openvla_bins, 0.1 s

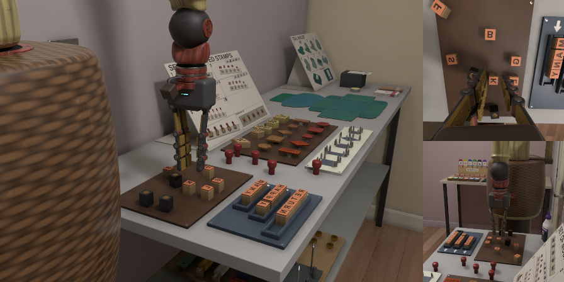R -42 42 888, 0 95 31, 89 14 -42, 26. Camera 395, 1 -95 -32

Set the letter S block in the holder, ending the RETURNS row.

116 125 139 128 127 128 51
